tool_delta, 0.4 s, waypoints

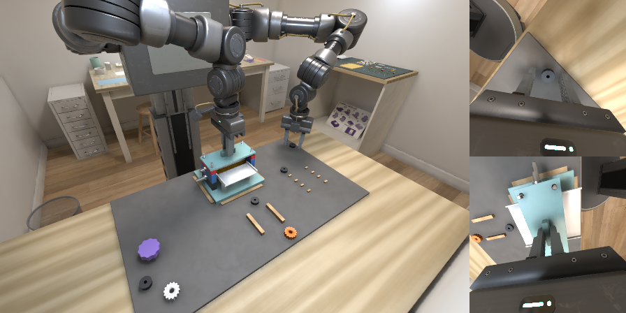R -16 373 534, 1 100 1, -54 0 84, 11. L 242 473 730, 0 100 0, 91 0 -42, 46. Base. Camera 497, 1 59 80, 100 -1 0

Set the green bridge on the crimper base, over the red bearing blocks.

R500500501500499500515 L500500500500500500460 B500500500
